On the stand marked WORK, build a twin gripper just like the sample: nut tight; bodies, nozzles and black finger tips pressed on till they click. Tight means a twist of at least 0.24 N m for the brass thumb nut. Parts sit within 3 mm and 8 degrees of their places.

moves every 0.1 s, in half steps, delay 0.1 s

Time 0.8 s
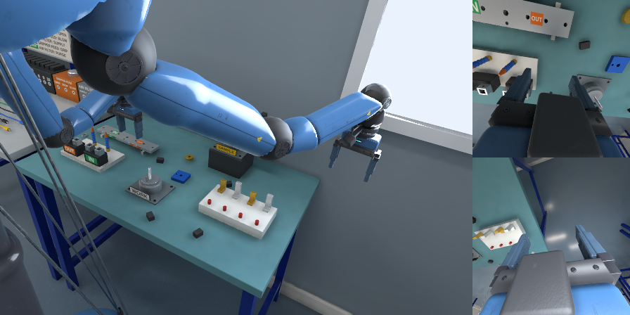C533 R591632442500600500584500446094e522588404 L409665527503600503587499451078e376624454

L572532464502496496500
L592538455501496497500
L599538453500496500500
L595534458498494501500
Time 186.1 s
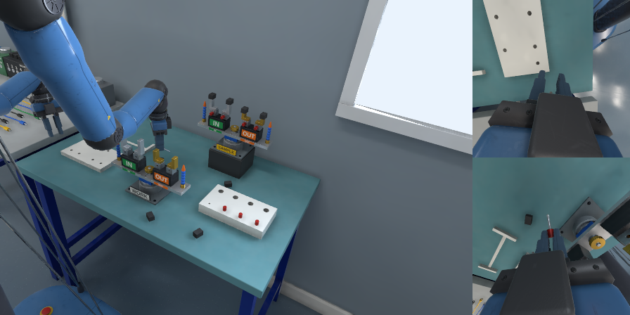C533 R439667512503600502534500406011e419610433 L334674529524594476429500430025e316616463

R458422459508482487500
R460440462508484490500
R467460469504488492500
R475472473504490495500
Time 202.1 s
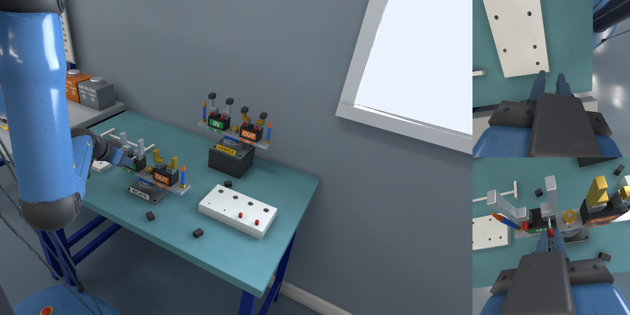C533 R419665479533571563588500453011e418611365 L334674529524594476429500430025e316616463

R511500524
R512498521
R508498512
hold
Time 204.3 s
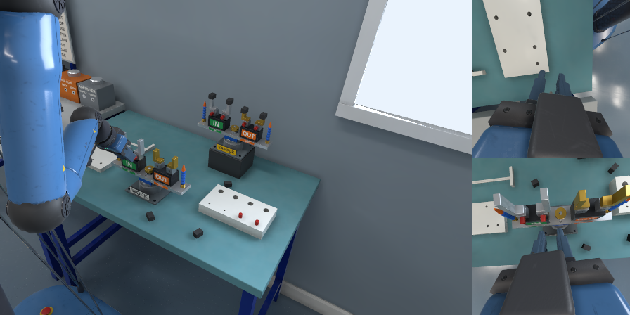C533 R423654473526583549592494461023e413611365 L334674528524594476429500430025e316616463

R539470500479498497500
R531478499484498498500
R535478498483496497500
R547474498478492496500
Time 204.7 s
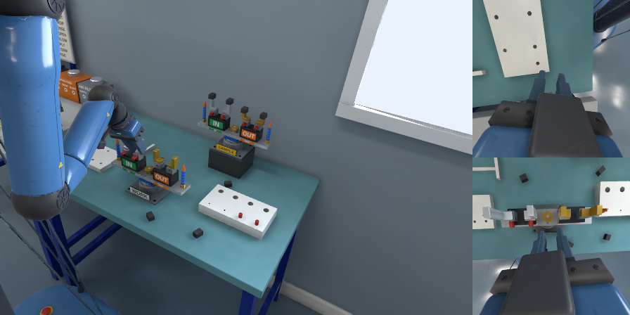C533 R431647473525590535593487466023e408615375 L334674529524594476429500430025e316616463

R568474490470486498500
R589482481464478500500
R596502471463470503500
R595520462466468506500
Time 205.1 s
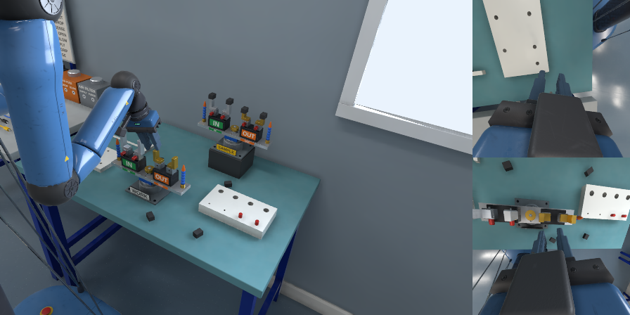C533 R446642470523596518596480480023e408617390 L334674528524594476429500430025e316616463

R578526462474472508500
R557526466481476508500
R538522474486484505500
R527518482491488504500
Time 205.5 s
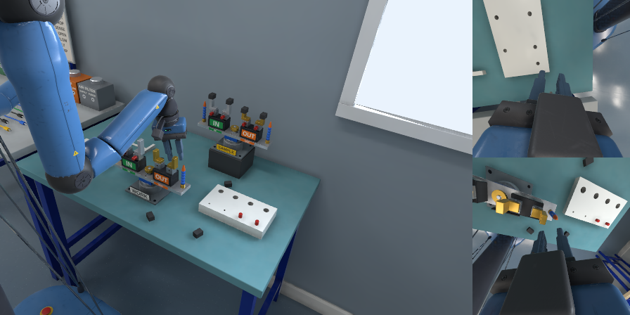C533 R463647463515599503599485506023e412618400 L334674529524594476429500430025e316616463

R531524482489486505500
R543532474486482505500
R558544464480476506500
R566556458476472507500
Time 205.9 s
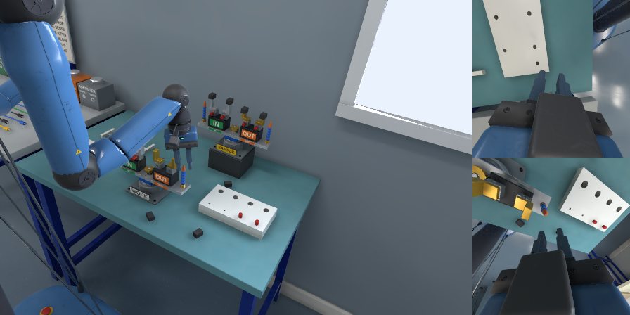C533 R471652458511599495598490518023e415617402 L334674529524594476429500430025e316616463

R561558461477474506500
R548554470479478502500
R528542481484486498500
R512526492492492498500
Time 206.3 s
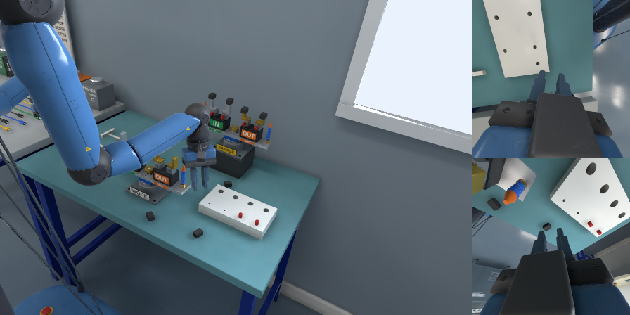C533 R483665450509598480593499538023e420617407 L334674529524594476429500430025e316616463

R502512496496496498500
hold
hold
hold
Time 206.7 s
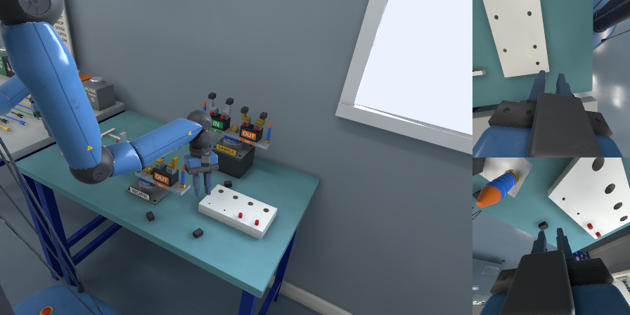C533 R485669449511597476591500541023e421616407 L334674529524594476429500430025e316616463

B502496500
B509486500
R503502501 B518473501
B524465501
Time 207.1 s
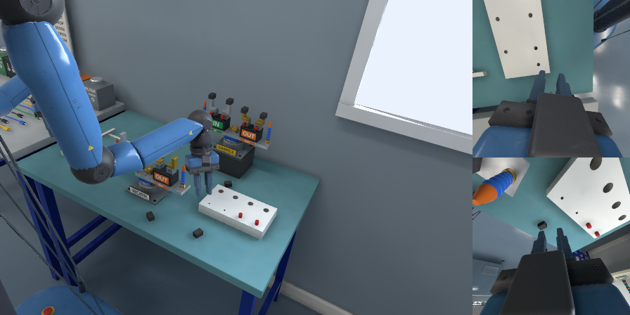C533 R487668449511597477591499541023e424616408 L336674529524594476429500430025e319616463

B524465501
B518472500
B509485500
hold
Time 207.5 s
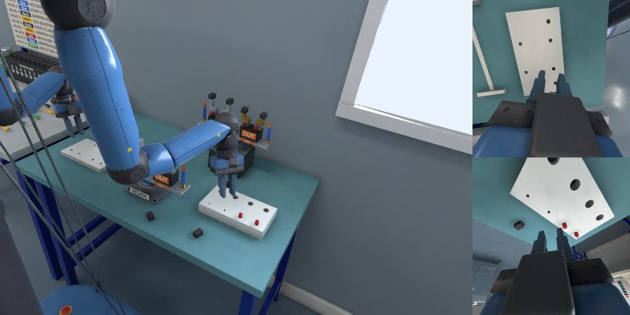C533 R507670451510597477591501541023e441616410 L356674531523594476429499429025e336616465

hold
hold
hold
hold
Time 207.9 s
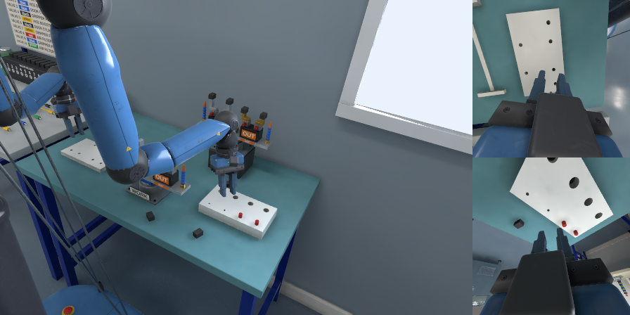C533 R504668451511597477591499542023e442616410 L353674530525594476429500429025e337616465

hold
hold
hold
hold
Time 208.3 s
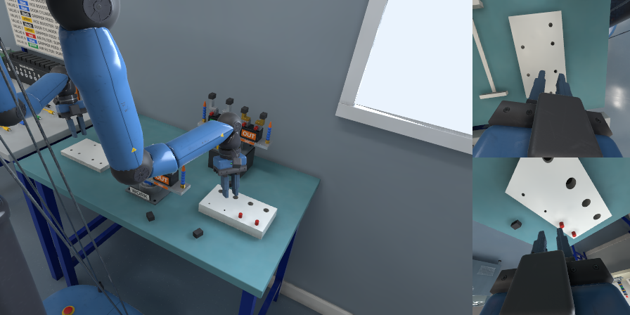C533 R507670451510597477591500541023e442616410 L356674531523594476429499429025e337616465

R496488498495498496511 B500500500
R505488497486498493500
R517496493477496491500
R521504488472494487500
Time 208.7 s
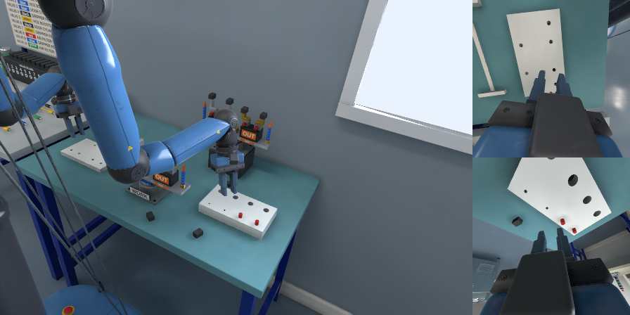C533 R506667451514595472591499542030e443616410 L355674530524594476429500429025e337616465

R518506490477494487500
R512508492481496489500
R515512487475494488500
R522518485470492484500
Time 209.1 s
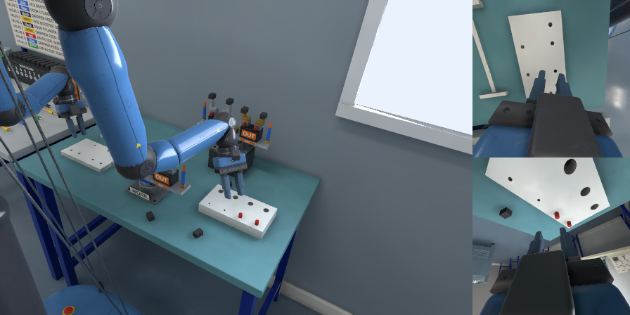C533 R511669449523587456589500546034e444616414 L356674531524594476429500429025e338616465

R520518491474494483500
R517514493479496487500
R517516493479494487500
R516522492477494487500
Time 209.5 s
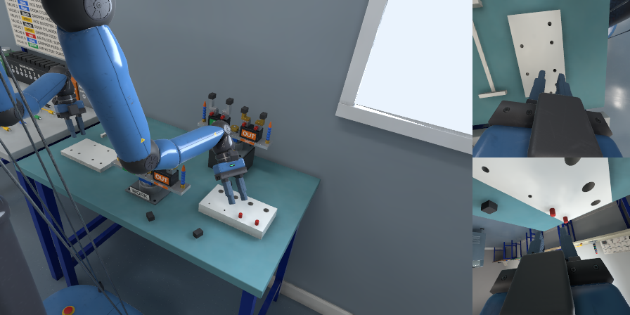C533 R515672446534573441587500550034e446614418 L355674530524594476429500429025e337616465

R510520493481496489500
R504516495487496492500
R502512499494496494500
hold
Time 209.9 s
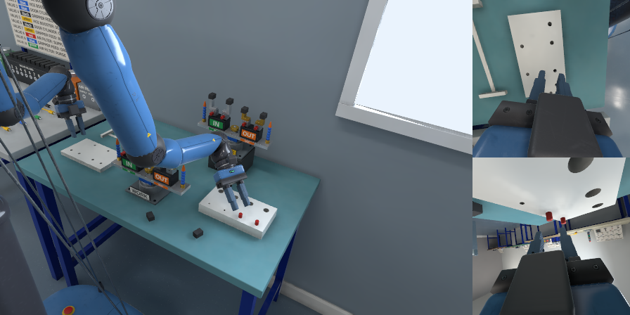C533 R517677445542561433585500553034e449613423 L355674530524594476429500429025e337616465

hold
R500500500
hold
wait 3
R503514498500502500500
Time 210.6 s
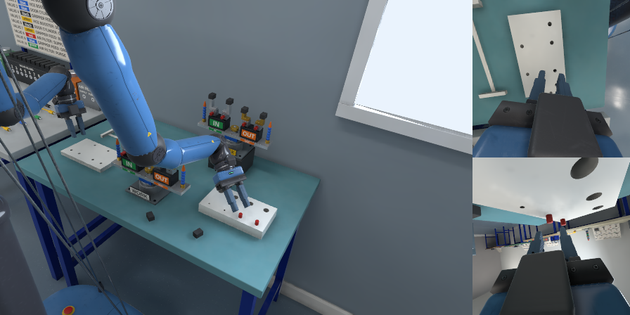C533 R517678445543560433584499554034e449613424 L355674530524594476429500429025e337616465

R505526497
R503530498498502501500
R502528499
R500516500
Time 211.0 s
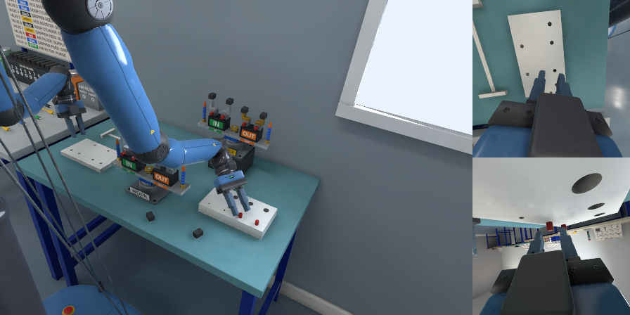C533 R518682444542560432585500553034e451611426 L355674530524594476429500429025e337616465

hold
R500500500
R500500500501500502466
hold
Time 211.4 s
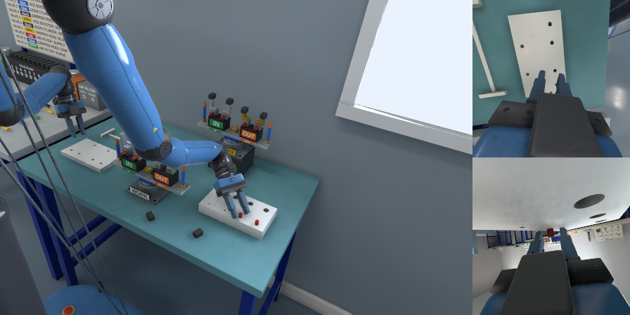C533 R518685444542560432585500553034e452611428 L355674530524594476429500429025e337616465

hold
hold
hold
hold
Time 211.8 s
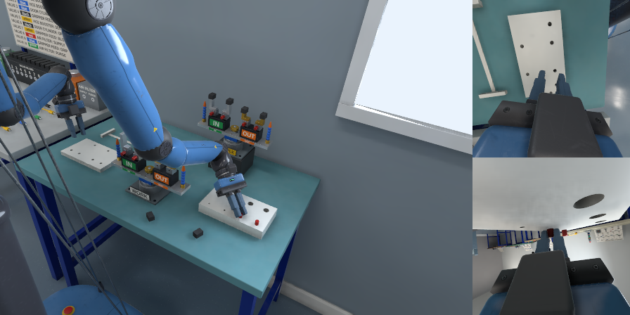C533 R518685445542560432585501553011e452611428 L355674530524594476429500429025e337616465

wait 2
R499484498
R500470500
R499458498502502499500
R499452498506504501500
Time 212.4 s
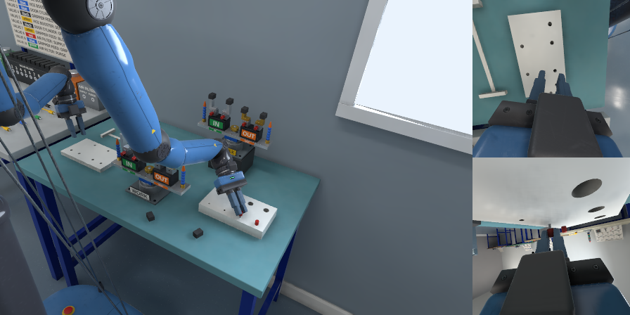C533 R518682445542561432585501553011e451612426 L355674530524594476429500429025e337616465

R497458499512510507500
R489466502519516511500
R466472506527516511500
R439474510532516508500
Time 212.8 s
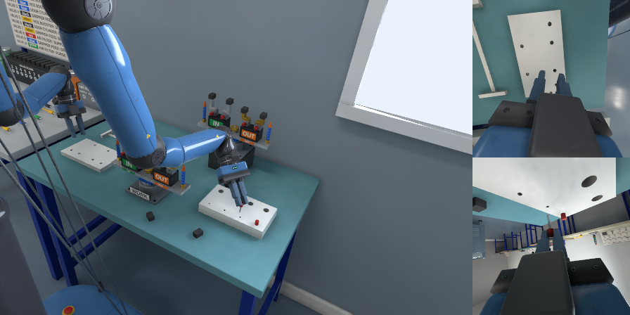C533 R517672445534569436589500546011e449613421 L355674530524594476429500429025e337616465

R412476513534516501500
R396478514535516498500
R407484512529512497500
R427490510522510497500
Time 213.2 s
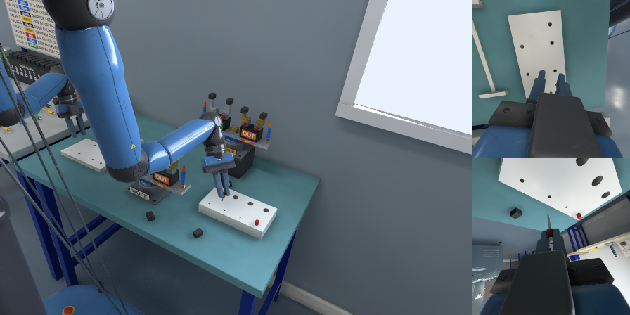C533 R499667448526584452593491535011e439617409 L356674530524594476429500429025e337616465

R448496509515508497500
R461498507512506497500
R450496507515508497500
R429492509521512495500
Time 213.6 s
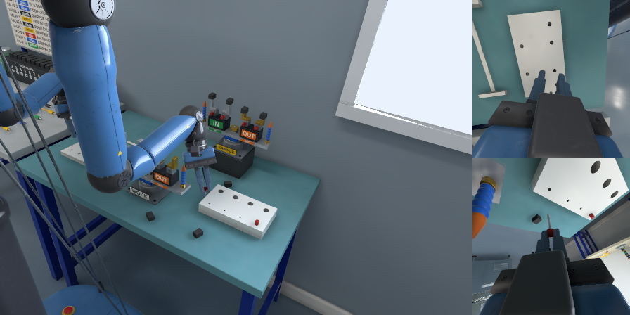C533 R486665449526589463595484528011e433618401 L355674530524594476429500429025e337616465

R406492510530516494500
R389492510537522497500
R385496508542528501500
R394502507545530506500
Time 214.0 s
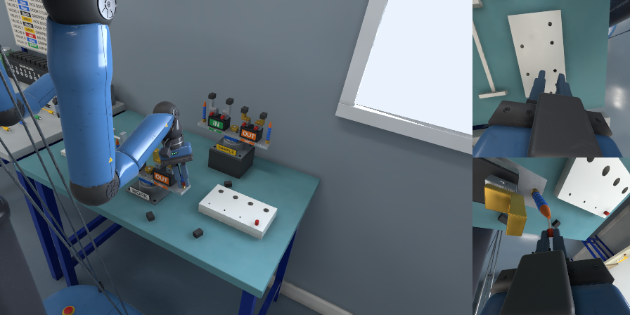C533 R467663452526594479596476511011e428617388 L355674530524594476429500429025e337616465

R417504505540524509500
R441506501531518510500
R460506501524514510500
R472504502519510507500
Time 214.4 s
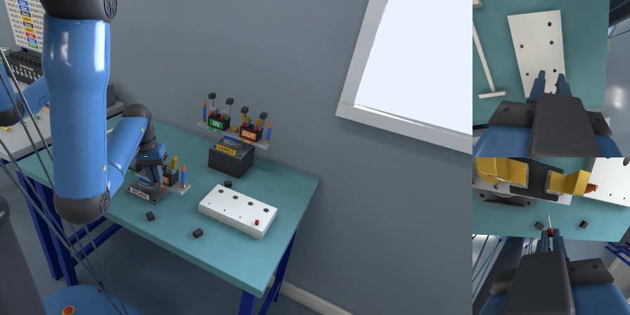C533 R448664452520598503597481487011e430613371 L355674530524594476429500429025e337616465

R471504503523510506500
R463506506532514508500
R461506514542518505500
R467504527550522503500
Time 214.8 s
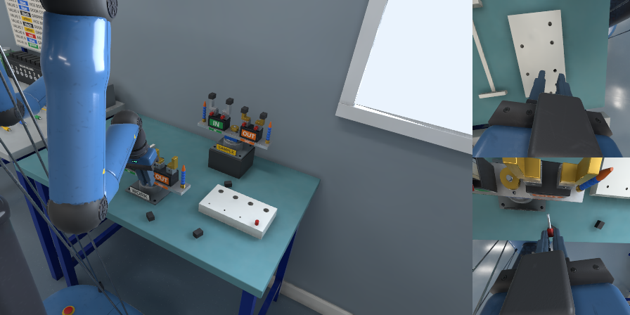C533 R440665453516597520596489475011e432609362 L355674531524594476429500429025e337616465

R485502539548524496500
R501500545542522494500
R509498538529514493500
R508498526517508493500
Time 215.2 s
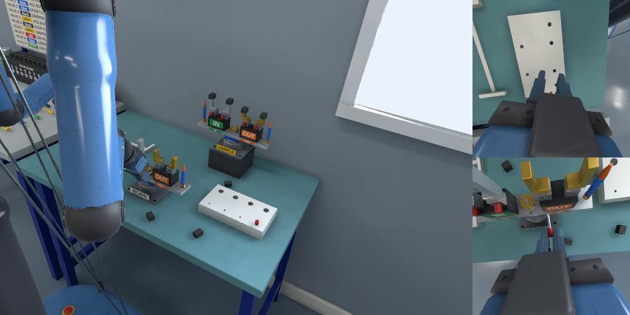C533 R437665461523585548590500457011e443606356 L355674530524594476429500429025e337616465

R505498514
R503498505502502499500
hold
hold
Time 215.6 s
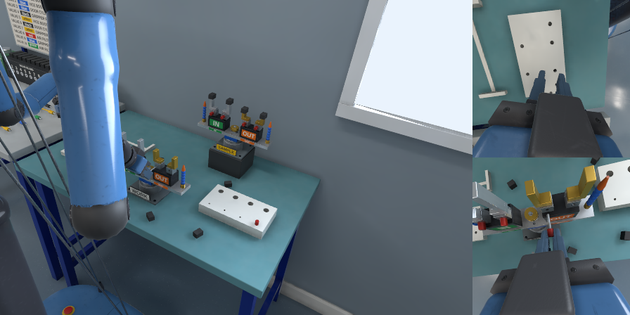C533 R438665465528580553588501453011e444606357 L355674531524594476429500429025e337616465

R501500502
hold
R500500500
hold
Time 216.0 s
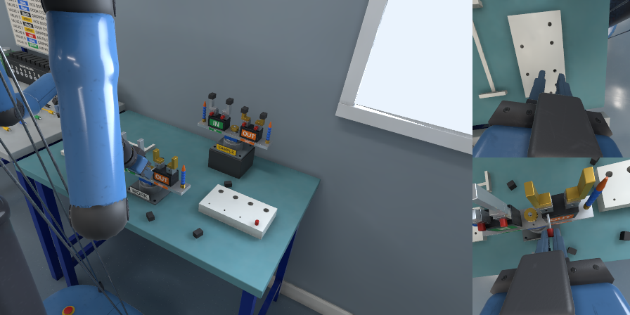C533 R438665465528580553588501453011e444606358 L355674530524594476429500429025e337616465

hold
hold
R501500502502500499500
R501498504
R503498508502498499500
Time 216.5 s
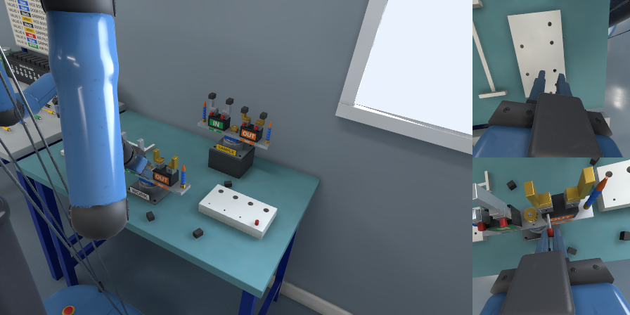C533 R438665465528580554588501453011e444606357 L355674530524594476429500429025e337616465

R504498509
R506500508
R506500508
hold
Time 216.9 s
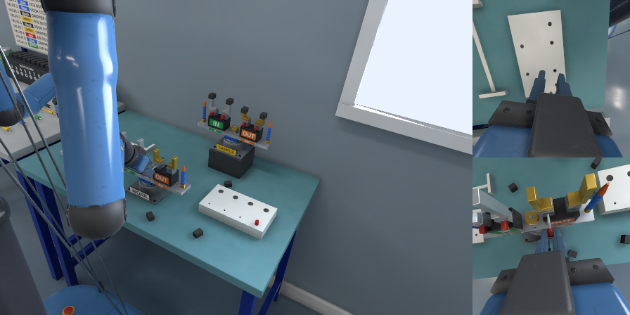C533 R439665467528579554589500454011e443607358 L355674530524594476429500429025e337616465

R501500502
hold
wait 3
R498500501
hold
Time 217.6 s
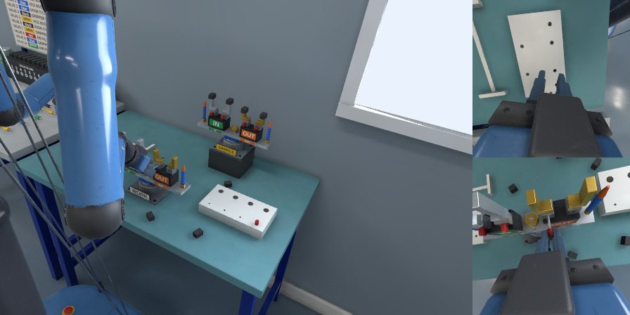C533 R440665467528579554589500454011e442607358 L355674530524594476429500429025e337616465

hold
hold
R505498511
R512498521
R511500524
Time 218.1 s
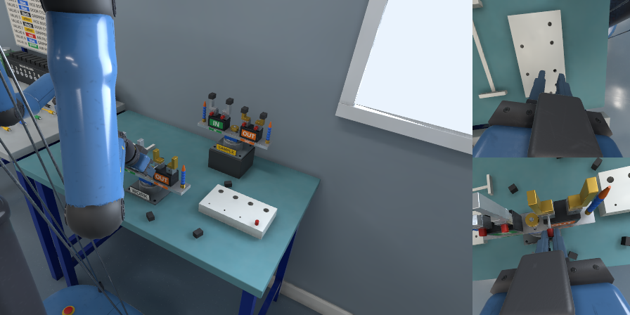C533 R440665468528579554589500454011e441608359 L355674530524594476429500429025e337616465

R512500521
R506498513
hold
R500500500
